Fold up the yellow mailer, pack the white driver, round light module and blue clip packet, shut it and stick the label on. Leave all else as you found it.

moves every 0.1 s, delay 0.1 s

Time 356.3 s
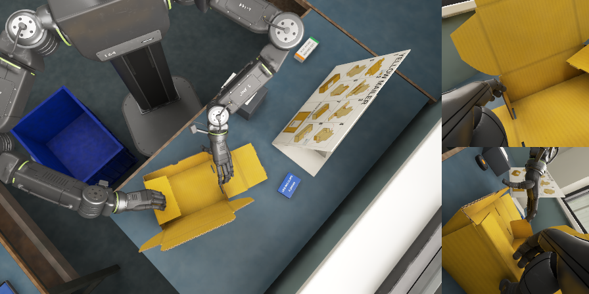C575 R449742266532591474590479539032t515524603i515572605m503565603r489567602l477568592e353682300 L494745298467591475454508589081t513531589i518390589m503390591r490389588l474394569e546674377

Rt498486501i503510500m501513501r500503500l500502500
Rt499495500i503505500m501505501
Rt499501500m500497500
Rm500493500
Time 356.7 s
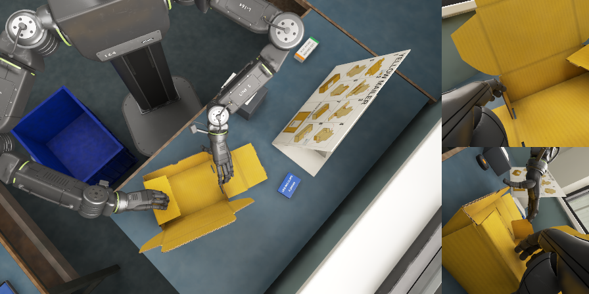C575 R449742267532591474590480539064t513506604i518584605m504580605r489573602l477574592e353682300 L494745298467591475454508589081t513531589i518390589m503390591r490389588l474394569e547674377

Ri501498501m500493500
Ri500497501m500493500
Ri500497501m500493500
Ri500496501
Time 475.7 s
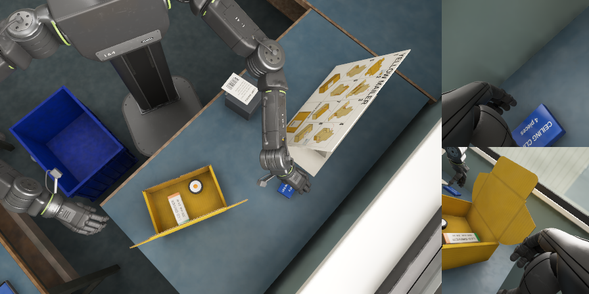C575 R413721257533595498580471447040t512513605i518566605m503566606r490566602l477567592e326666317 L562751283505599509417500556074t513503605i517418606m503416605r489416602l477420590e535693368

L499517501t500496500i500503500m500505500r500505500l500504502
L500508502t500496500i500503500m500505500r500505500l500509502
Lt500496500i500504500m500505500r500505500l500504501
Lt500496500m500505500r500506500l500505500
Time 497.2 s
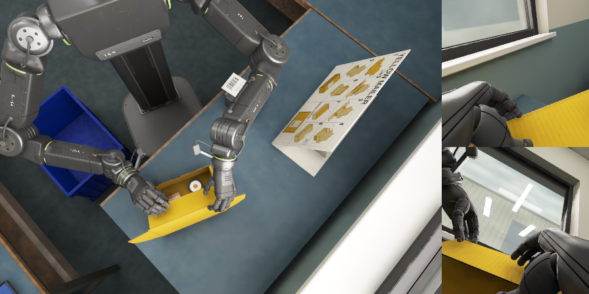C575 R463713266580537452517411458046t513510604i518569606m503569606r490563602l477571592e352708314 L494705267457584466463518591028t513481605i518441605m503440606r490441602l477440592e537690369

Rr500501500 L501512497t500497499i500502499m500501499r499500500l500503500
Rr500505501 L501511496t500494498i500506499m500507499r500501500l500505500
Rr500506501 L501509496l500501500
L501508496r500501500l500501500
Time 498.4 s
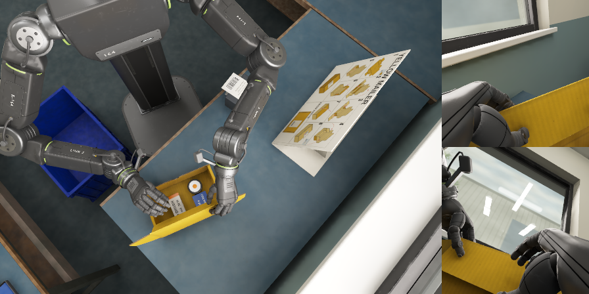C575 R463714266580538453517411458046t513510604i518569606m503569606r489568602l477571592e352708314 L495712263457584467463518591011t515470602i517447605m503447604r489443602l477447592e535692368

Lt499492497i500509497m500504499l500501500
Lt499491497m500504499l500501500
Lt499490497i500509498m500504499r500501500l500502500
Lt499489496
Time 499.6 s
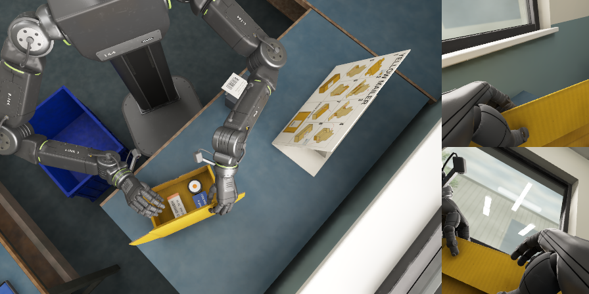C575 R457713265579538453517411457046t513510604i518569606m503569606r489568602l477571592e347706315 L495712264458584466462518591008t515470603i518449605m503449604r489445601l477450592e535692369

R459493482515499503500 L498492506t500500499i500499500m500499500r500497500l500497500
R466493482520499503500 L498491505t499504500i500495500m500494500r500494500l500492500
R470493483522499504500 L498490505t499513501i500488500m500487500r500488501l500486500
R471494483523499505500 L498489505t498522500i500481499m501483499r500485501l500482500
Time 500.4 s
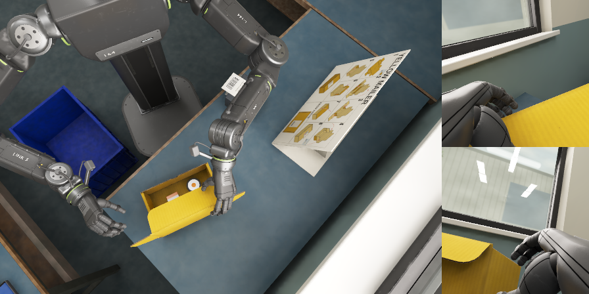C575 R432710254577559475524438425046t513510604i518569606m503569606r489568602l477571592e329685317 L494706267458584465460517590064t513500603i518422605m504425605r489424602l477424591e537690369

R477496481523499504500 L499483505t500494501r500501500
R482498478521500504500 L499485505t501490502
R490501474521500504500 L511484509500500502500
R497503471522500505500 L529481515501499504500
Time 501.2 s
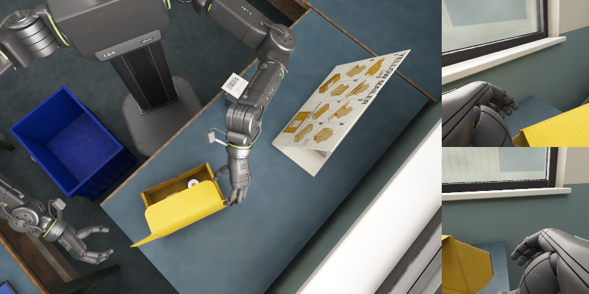C575 R425711238571569513530487406046t513510604i518569606m503569606r489568602l477571592e342651305 L505695273453581465458514590059t513496604i518425606m504425605r489425602l477423591e543686377

R534510494508500503500e541499483 L554528510501496514500
Re524502490 L551535507501496514500
R509502501 L534538500501497511500
R501500502 L511540493501498507500
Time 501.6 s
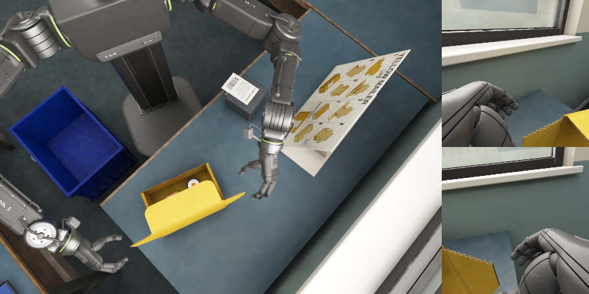C575 R434715234568570522531500405046t513510604i518569606m503569606r489568602l477571592e356649299 L523703277442573465453504588059t513496604i518425606m504425605r489425602l477423591e547689386

L494531490501498504500
hold
hold
hold
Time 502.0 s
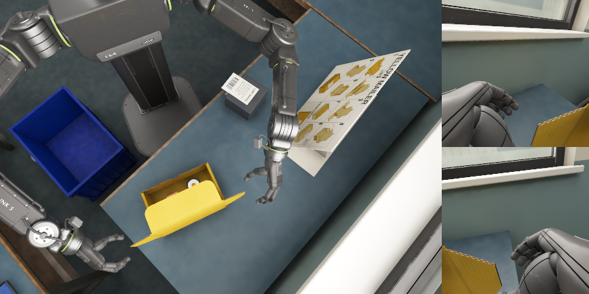C575 R434715234568570522530500405046t513510604i518569606m503569606r489568602l477571592e357649298 L525714274437570465451500587059t513496604i518425606m504425605r489425602l477423591e545694385

hold
hold
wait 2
L499499501
hold
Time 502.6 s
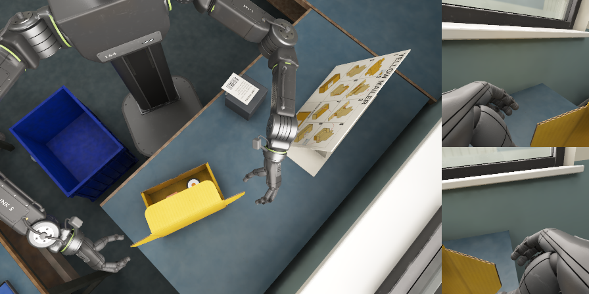C575 R434715234568570522530500405046t513510604i518569606m503569606r489568602l477571592e356649298 L525714274438570464450500587059t513496604i518425606m504425605r489425602l477423591e545694385

hold
R509497505t500504500i500496500m500496500r501496500l500497500 L489498499t500495500i500503500m500504500r500504500l500504501
R519495509t500505500i500495500m500495500r501495500l500496500 L479497496t500494500i500504500m500505500r500505500l500505501
R527495513500499500500t500505500i500495500m500495500r500495500l500496500 L470497492499499499500i500504500m500505500r500505500l500505500
R528497514t500504500i500494500m500494500r500495500l500496500 L470498491t500495500i500504500m500505500r500505500l500504500
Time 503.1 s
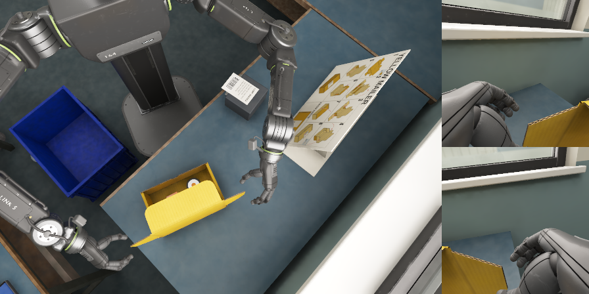C575 R438714236568570522530500405039t513513604i518565606m503565606r490565602l477567592e357649298 L521714273438570464450500587051t513492604i518428606m504429605r489429602l477428592e544694385

R520498510t500504500i500494500m500494500r500494500l500496500 L479499493t500495500i500504500m500505500r500505500l499503500
Rt500504500i500494500m500494500r500494500l500496500 Li500504500m500505500r500505500l499504500
Rt500504500i500494500m500494500r500494500l500495500 Lt500496500i500505500m500505500r500505500l500504500
Rt500504500i500494500m500494500r500494500l500495500 L499499501t500496500i500505500m500505500r500505500l500504500
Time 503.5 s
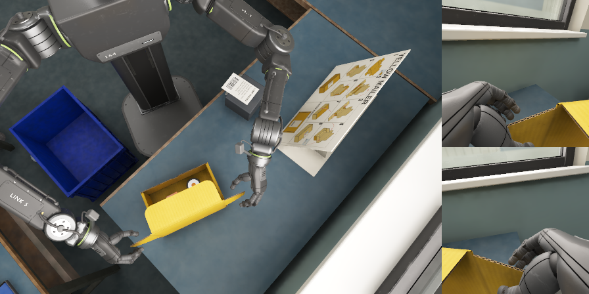C575 R444714238568570523531500405028t513518604i518558606m503558606r490558602l477563592e361648297 L515714271439570463449501586041t513487604i518433606m504434605r489435602l477433592e543695381

Rt500504500i500494500m500494500r500494500l500495500 Lt500496500i500505500m500505500r500505500l500504500
Rt500504500i500494500m500494500r500494500l500495500 Lt500496500i500506500m500505500r500505500l500504500
Rt500504500i500494500m500494500r500494500l500495500 Lt500496500i500506500m500505500r500505500l500504500
Rt500504500i500494500m500494500r500494500l500495500 Lt500496500i500506500m500505500r500505500l500505500
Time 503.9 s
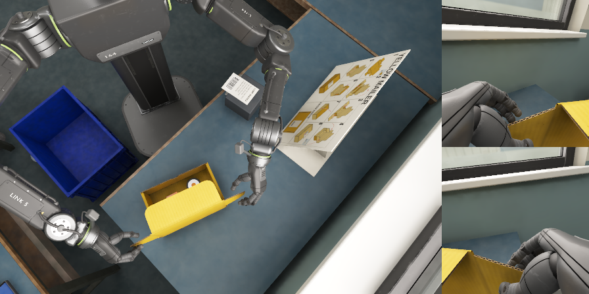C575 R444713238568570523531500405016t513522604i518551606m503551606r490551603l477556592e361647297 L515714271439570463449501586030t513482604i518440606m504440605r489441602l477437592e542695381

Rt500505500i500493500m500494500r500494499l500495500 Lt500496500i500506500m500505500r500505500
Rt500505500i500493499m500494499r500494499l500494500 Lt500496500i500506500m500505500r500505500l500505500
Rt500505500i500495499r500499499l500494500 Lt500496500i500506500m500505500r500505500l500505500
Rt499505500l500494500 Lt500496500i500506500m500505500r500505500l500506500
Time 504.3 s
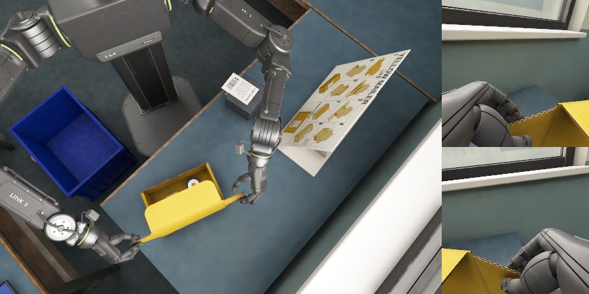C575 R444714238568570523531500405003t513528605i518543606m503544605r489545602l477550592e361648297 L515714271439570463449501586019t513478604i518447606m504447605r489447602l477443592e542695381

Rm500498500l500495500 Lt499496500i500506500m500505500r500505500l500506500
Rt501509497i499495498m500497499r500499500l500493500 Lt499496500i500507500m500505500r500505500l500506500
Rt502518492i499489495m501494497 Lt500495500i500507500m500505500r500505500l500506500
Rt503525487i499486493m501492495r500498499 Lt500495500m500506500r500506500l500506500
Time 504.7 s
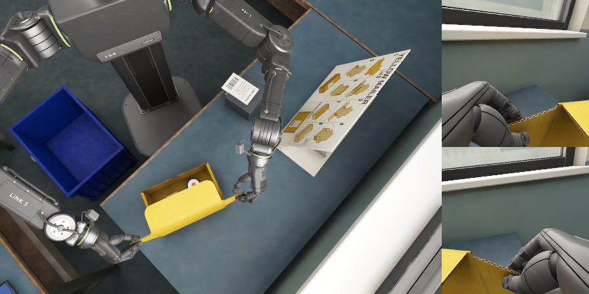C575 R444713238568570523531500405000t513530605i517542605m503543606r489545602l476543592e361647297 L515714271439570463449501586008t512473604i518454606m504453606r489452603l477450592e542695381

Rt503524488r501497499 Lt500495500r500501500l500505500
Rt503524489i498486494m500491496 Lt500495500
Lt501494498i500505498m500501499r500502499l500506500
L499499502500499500500t502484494i499510496m500504497
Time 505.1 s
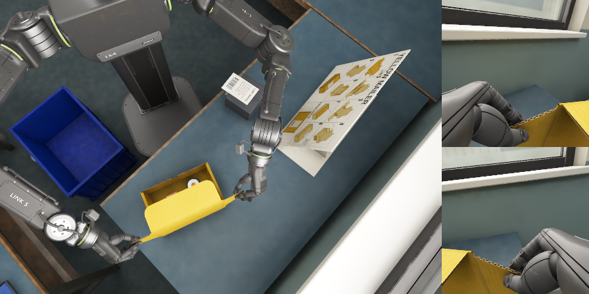C575 R445713238568570523531500405000t512531604i517541605m502543605r490544602l477540592e361648297 L515714271439570463449501586000t513470605i518458606m504456606r489455603l477456592e542695381

R498500504500505500500r500498499 L498500504500494500500t503476488i498515493m500507495r501504498
R497500507500511500500 L497500506500489500500t503474487m500506496r501503499
R497500509500516500500 L495500508500484500500t503474487i498515493m501507497
R497500510500517500500 L495500508500483500500m501507497r500503499
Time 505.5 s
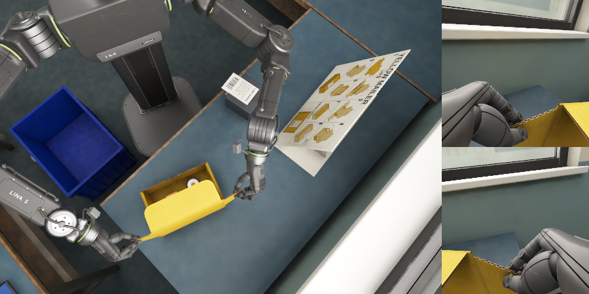C575 R444714239570569518524500403000t513531604i518540605m501542605r490544601l477540592e360647298 L514714272442570459443501582000t513469604i518459605m503457605r490456602l477460592e543696382

R497501509500517500500e490505502 L495500508500483500500t503475488r500504498e497507502
R498501509500515500500e490510501 L495501507500485501500r501505498
R498501509500514500500e489513501 L494501507500486501500
R499502510500514500500t505525488i498488494m503491494e491516500 L494501508500486500500
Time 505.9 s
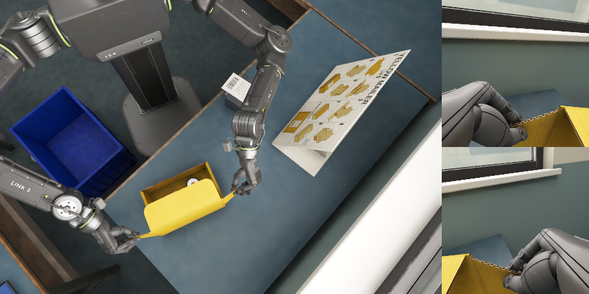C575 R443714241572569504505500400000t512530604i518540605m501542606r490545602l477540592e356648299 L513714274450570448428501570000t512469604i518460605m504457605r489455603l477460592e542699384

R499503513500517500500e492521499 L491502509500483500500
R500504516500519500500e492523499 L488503511499481500500
R501505519497518496500e491533499 L485504512494482500500
R503506521493514492500e490539500 L483506511489485500500
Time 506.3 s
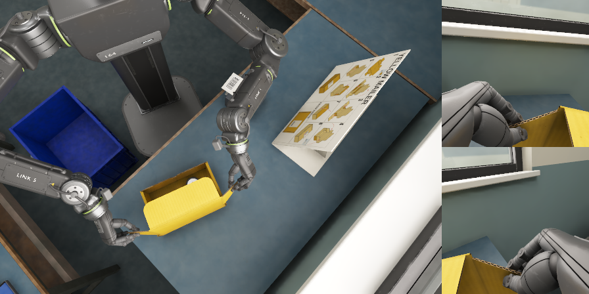C575 R443714245571569489486499401000t512531604i518540605m503543605r490545602l477540592e351654300 L511714277461569439416501554000t512469604i518460605m504457605r490455603l477461592e540702383

R505507521490511489500e493543501 L481507510485489500500e490516503
R507507520489510487500e497543501 L480507508484491500500e483528507
R509507519488509487500t503523490i497485493m501491496e502542500 L480508506483492499500e479530506
R511507516489508487500e507540500 L481508503484493500500t504475488i498517492m500505498r499500500
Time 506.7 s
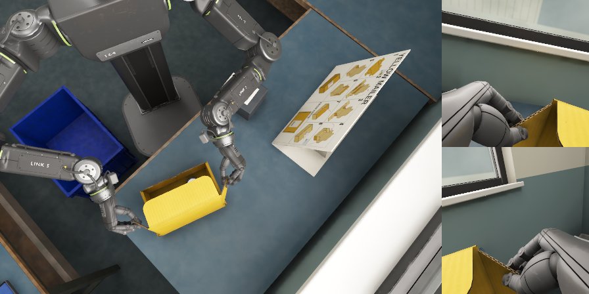C575 R443715251576559472471491405000t515532604i519542606m503541604r490542601l477540592e348666300 L506715280471558424409509541000t513468604i518458605m504459604r490460601l477461592e536709385

R509506512492505491500i497483492m501494497e506529500 L486506501488495500500
Lt502474488m500503499r499500500
Rt499524489i497484493 L494503499498500500500
Lt500475488r501501500
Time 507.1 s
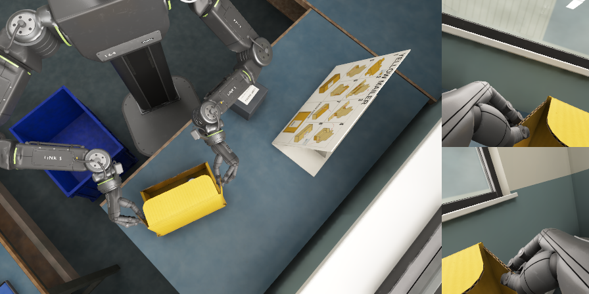C575 R445716254578549461463486408000t516531604i518543606m503540604r490542601l477540592e349676300 L503716281477548415407514533000t516468604i518457606m503459604r489460601l477461592e531717387

R505502501500498499500
hold
hold
Lt499476488
Rt498523489i497483492m501495498 Le503494497
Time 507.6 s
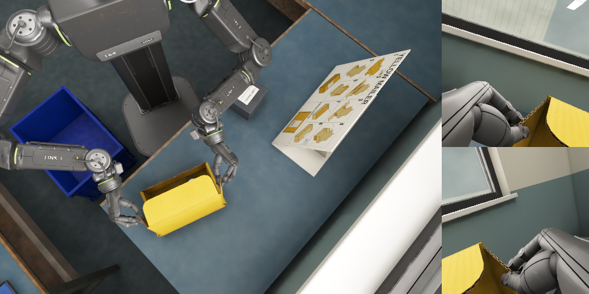C575 R445716254579548461463486408000t516532604i518543606m503540604r490542601l477540592e349677301 L503716281478548415407515533000t515468604i518456606m503459604r490460601l477461592e530717387

Le511484493
Le517474490
Lt498476488e520468488
Rt497523489 Le517469488
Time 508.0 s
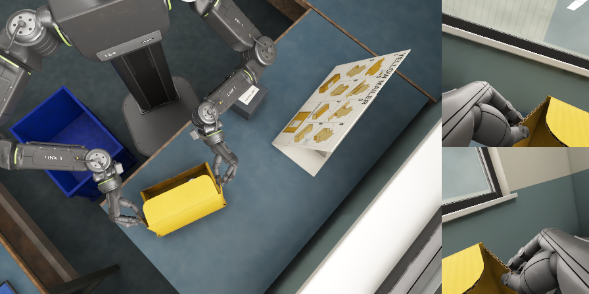C575 R445716254579548461463486408000t516532604i519543606m503540604r490542601l477540592e349677300 L503716281478547415407515533000t515468604i518456606m503459605r490461601l477461592e533713386

L497502498
hold
hold
hold
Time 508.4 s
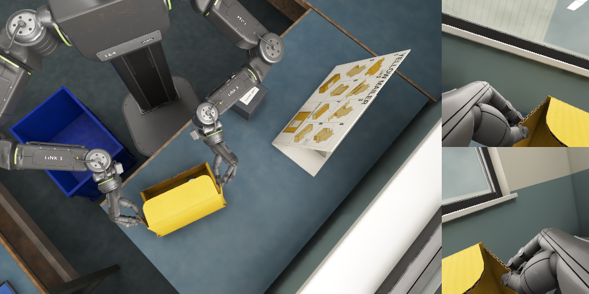C575 R445716254579548461463486408000t516532604i519543606m503540604r490542601l477540592e349677300 L503716281478547415407515533000t515468604i518456606m503459605r490461601l477461592e538706383

R507502505497500497500t497514495i498489496m501497499e504511500 L493503499497500500500t498485494i499512495m500502499
R509503509495501494500t499502499i500498499m500499499e506520501 L488504499493498500500t500497499i500502499m500501500
R511504511496503494500t500499500i500501500m500501500r500501500l500501500e510524501 L485505499493497500500t500501500i500499500m500499500r500499500l500499500e484520496
R512505511498504496500t500499500i500501500m500501500r500502500l500502500e513521499 L484504498496496500500t499502500i499500500m500499500r500498500l500498500e481521494
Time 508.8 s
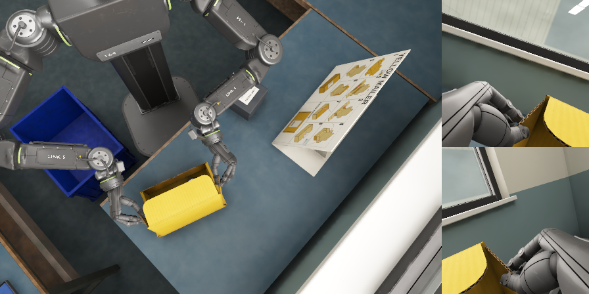C575 R446716255579544458461484409000t517530604i519544606m503540604r490542601l477540592e349679301 L501716281480544412406516530000t516469604i518454606m503458605r490461601l477460592e537707383

R513504509500504498500t498499499i500502500m500503500r500503500l500503500e515518498 L486504496498496501500t498501500i499500500m500498500r500497500l500497500e480519493
R513504507500504498500t497499499i501505501m500503500r500503500l500503500e514516498 L488504495499496501500t498501499i500500499m500498499r500497500l500497500e481517492
R511504505i500502499m499503500r500503500l500503500e511514500 L491504496t497501499i500501499m500498499r500497500l500497500e484514495
R508503503t496500499i500501498e507511501 L494503497t497501499m500498499e488511498
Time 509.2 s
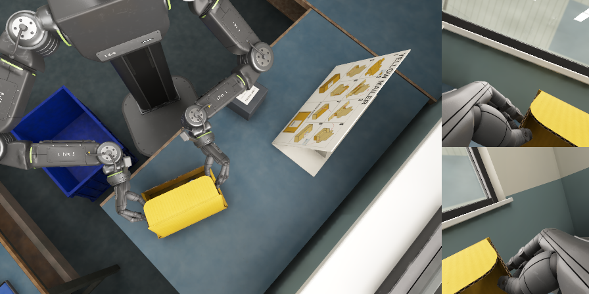C575 R449717257578542453455485412008t518526604i519549607m503543604r490545601l477543592e353685301 L497717280484540410404516524009t517473604i517448607m503455605r490457601l477457592e531713381

Ri500500498e503507501 L497502499501500500500i500505498
Rt497502500i500499497l500501500 Lt498500500i500506498m500499500
Ri500498497 Li500507498m500501500
Rt498505499i498492497m502500500r500499502l500502500 Lt498495499i500511497m501500500r499499501l500497500
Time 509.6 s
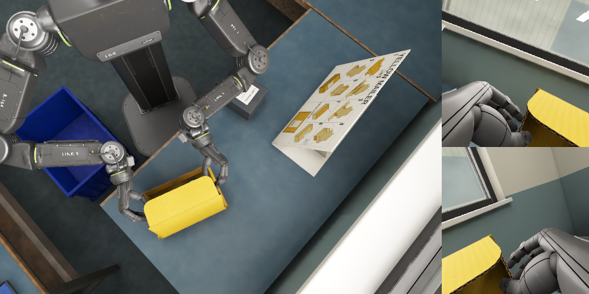C575 R450718258578541452454485412010t515526604i519553606m502545604r490547601l477545592e354688301 L496717279485541410404516523012t515475604i518447607m503453604r490456601l477456592e528716381

Rt499509498i498489498m502498500r500494502l500498500 Lt499486496i499514495m501502499r499502501l500501500
Rt499505499i499490499m501499500l500497500 Lt500479492i499518493m501504498
Rt499506498 Lt500482493
Rt499506498i500490497m500497499 Lt500486495i499519493
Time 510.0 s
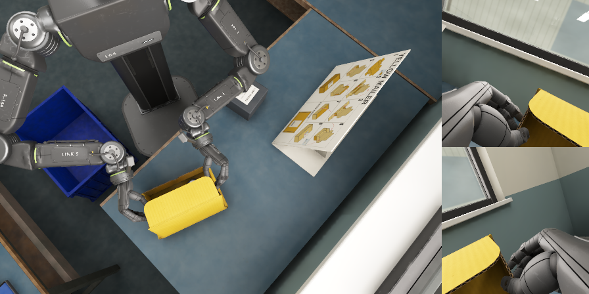C575 R450718258578541452454485413008t514528604i518552606m503546605r490542603l477543592e354688301 L497717280486541410404516522006t515469603i518447607m504453604r489457602l477456592e528716381

Rt499507498 Lt500489496i499520493m500506498r500501500
Rt499508497i499489496 Lt500488496
R503502502 L497504499t500490496i499517494
R503505501500497501500t498505499i499490497 L498506499501503500500t499493498i498516495m500503499e498504504
R502509503500496501500t498503499i500491497e498510505 L497510501501504499500t498497499i498514495m500502499e496509509
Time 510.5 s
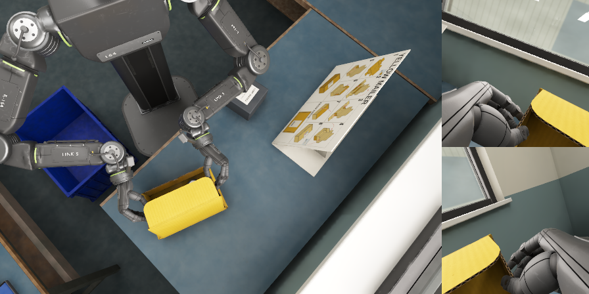C575 R449718257577541452454485413007t515529603i518552606m503545605r490541603l477543592e354688301 L497717279486541410404516522005t516468602i519447607m503454604r489458602l477457592e528716381

R501513507500495501500t498504499e494516508 L495514505501505499500t498499500i498513496m500501499e493514514
R499517510t498504499m500499499e492521511 L494518508501505499500t498499500i499511496e491517518
R498519512500495501500t499503499i499492498e491520512 L493520510501505499500t499499500i499511497e492516519
R498519514500495501500t499504499e490520513 L493521511501505499500t499497499m500499501
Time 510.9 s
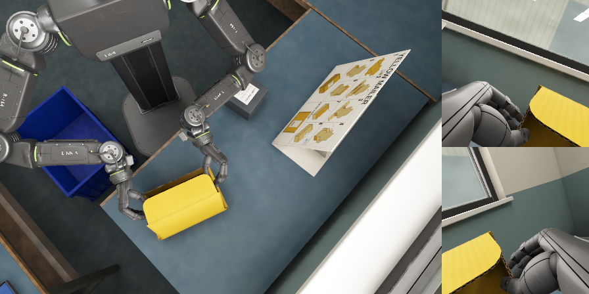C575 R449721259578542454456484412009t514527604i518552606m503545605r490541603l477543592e352692303 L496720281484541410405517525008t515471604i517448607m503454604r489459602l477457592e526720385

R498520514500494501500t499505499i499491498m500499500e491520514 L493521511501505499500t499494499
R498520512t499508498i500489497m501498500e492520514 L494521510501505499500t499493498i500512496
R498520510500495501500e493519514 L495521508501505500500
R499519509t499506498i500489497e494517513 L495520506502504500500t499495499i500511497
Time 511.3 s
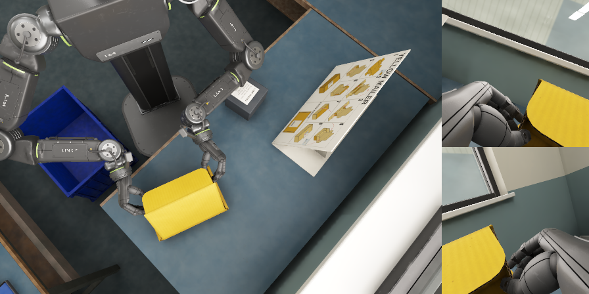C575 R447727263580542457460483410010t514527604i518553607m503545605r490541603l477543592e349698308 L494727285480541411406518529010t515473604i517447607m503454605r489459602l477457592e525723390

R500517507500496501500t499504499i499490497m500498499e496514511 L496518504502504500500t499497499i499510497
R502513506500496500500t499502499i499491497m500499499e497511509 L496513503
R502509504t499502499e498509507 L497509502501503499500t499497499
Rt500502500i500492498e499506505 L498506501
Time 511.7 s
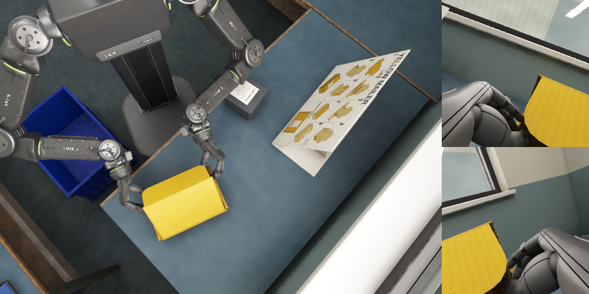C575 R446732265581542459462483409011t514526604i518553607m504545605r490541603l477543592e347703312 L493732287478542412407517532011t515474604i517447607m503454605r489459602l477457592e525724393

R502503502t500506499i500490498 Lt500493498i500510497
Rt500512497i499488496m500498499 Lt500491498i500511497
Rt500514496i499487496 Lm500501500
Rt500510497i499489496 Lt500490497i500512496
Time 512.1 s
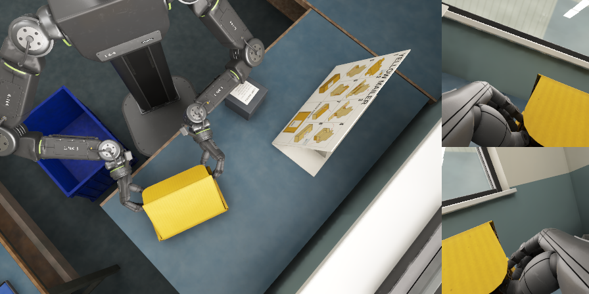C575 R446733266581542459463483409011t514525605i518553607m504544604r490541603l477543592e347705313 L493733288477542412407518532011t515474604i517447607m503454605r489459602l477457592e525724394

Rt500506498i500490497m500499500 Lt499492498
R503501502500498501500t500504499i500493498 Lt499496499i500511497m500499500
R502498503501497502500t500502500i500497500m500499500 Lt499498499i500510497
R500495505502495503500t499500500i500501500m500501500r500501500l500501500
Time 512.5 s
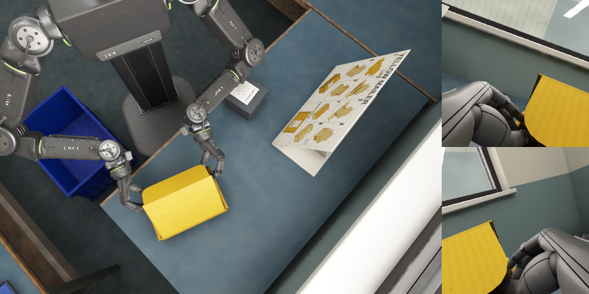C575 R446733266581542459463483409010t514526604i518553607m504544604r490541603l477543592e347705313 L493733288477542412407518532010t515473604i518447607m503454605r489459602l477457592e525724394

R496490510504492506500t500499500i500501500m500502500r500502500l500502500
R491486516506488510500t500498500i500501500m500502500r500503500l500503500 Lt499493498i499511497
R484484517508486513500t500498500i500501499m500503500r500503500l500503500 Lt500488496i499512496m500502499
R477483515509484515500t500495500i500504499m500508500r500507500l500507500 Lt500484494i499512496m500503498
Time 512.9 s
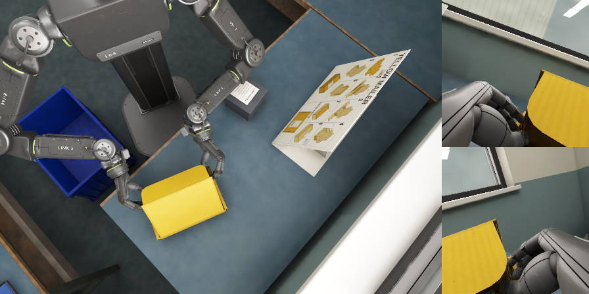C575 R445731268581549467471484406015t514524604i518557607m504546605r490542602l477544592e343701313 L493733287477542412407518533008t515473604i518451606m503453605r489459602l477457592e525724394

R469483504509484516500t499490500i500509497m500515500r500517500l500515500 Lt499491497i500508497m500502499
R463481493509484516500t499485500i500514497m500515501r500520500l499519501 Lt498505503i501494501m500496501r500492500l500494500
R465473479504484514500t499485500i500513499m500517501r500521500l500520500 Lm500495502
R476476480501488509500t500491500i500507500m500513500 Li500495501
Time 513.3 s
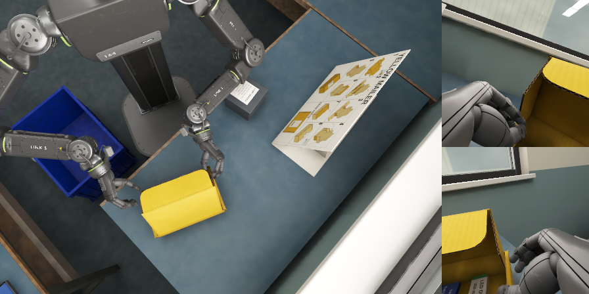C575 R435726271574565487490491401034t513515605i518565605m504559605r490557603l476558592e332686314 L493734287476542413407518534000t514465602i518456604m503455604r489457602l477456592e525724394

Rt500497500r500509499l501507499 Ll500496500
R497494496l501505499
Rr500502500
Ri500499500l500502500
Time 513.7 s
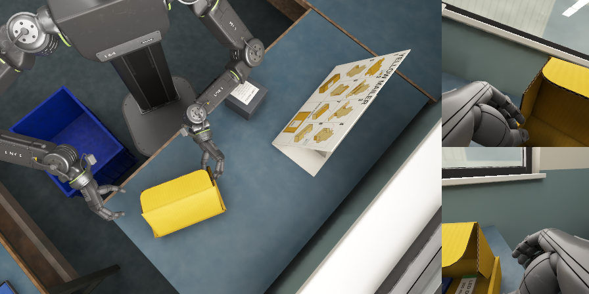C575 R429720266570571495502492400053t512507605i518572605m504571605r490571602l477572592e328679316 L493734287476543413408518534007t513470604i518451605m503451605r489451602l477450592e525724394

R500499501
R497494497499498501500
R494488491497495503500
R503474489495491506500
R519462492493487508500
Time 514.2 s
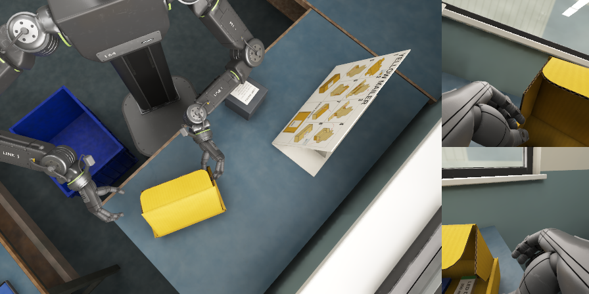C575 R428719265569572496504491400052t512507605i518572605m504572605r490572602l477574592e327677316 L493734287476543413408518534007t513470604i518451605m503451605r489451602l477449592e525724394

R538458501492485510500
R552464511491484511500
R560478520491483511500e543497467
R563492525491483511500e550499467
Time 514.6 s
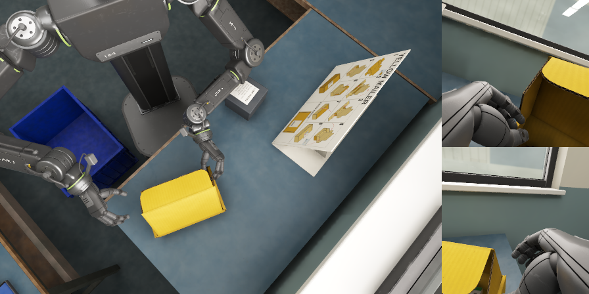C575 R437707264562579500521484403052t512507605i518572605m504572605r490572602l477574592e334674310 L493734287477543413408518534007t513470604i518451605m503451605r489451602l477449592e525724394

R563502527492486508500e554502470
R562508529494491506500
R561516528497495503500
R558524527
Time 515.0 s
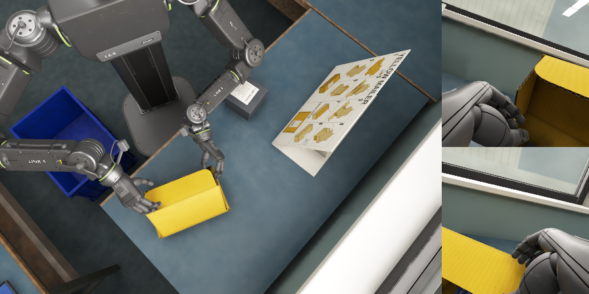C575 R458706272552585502538478410052t512507605i518572605m504572605r490571602l477574592e351675299 L493734287476543413408518534007t513470604i518451605m503451605r489451602l477449592e525724394

R545523521r499502500
R525514513r499502500
R509505506r499502500
hold
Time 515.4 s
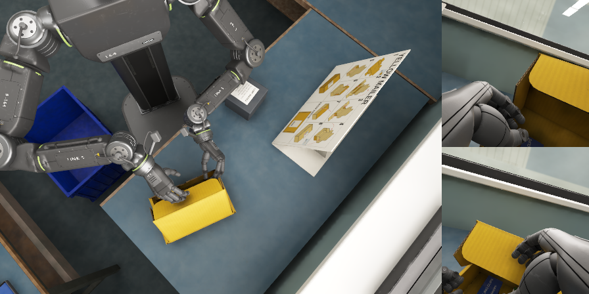C575 R475713279551586502541478411052t512507605i518572605m504572605r490571602l477574592e366681295 L493734287476543413407518534007t513470604i518451605m503451605r489451602l477449592e525724394

R499500501r500502500
hold
hold
hold
R500500500
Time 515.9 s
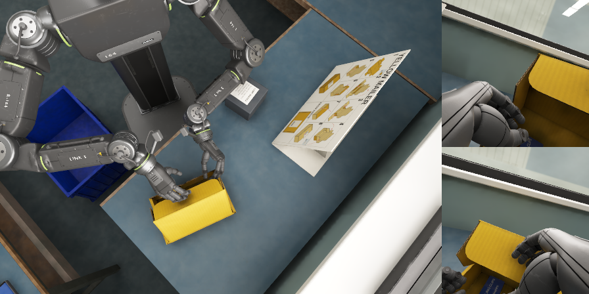C575 R475713279551586502540478411052t512507605i518572605m504572605r490572602l477574592e367681295 L493734287476543413408518534007t513470604i518451605m503451605r489451602l477449592e526724394

hold
hold
hold
Rr499502501 L504497503505505498500t500504500i500496500m500496500r500496500l500496500
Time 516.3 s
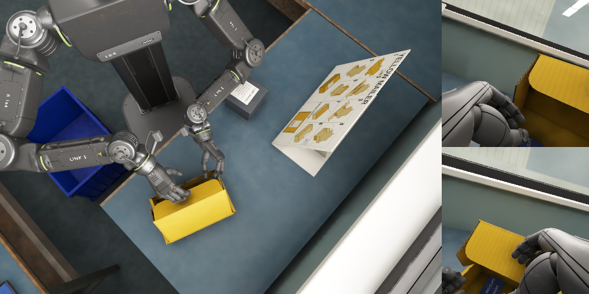C575 R475713279551586502540478411052t512507605i518572605m504572605r490572602l477574592e367681295 L493734287476543413408518534007t513470604i518451605m503451605r489451602l477449592e526724394

L509494506510511496500t500510500i500491500m500491500r500490500l500493500
L513491508513516495500t500515500i500486500m500486500r500488500l499487500
L514491509514517495500t500518500i500483500m500483500r500485500l500483500
Rr500501500 L515492507514517495500t500516500i500484500m500485500r500487500l500486500
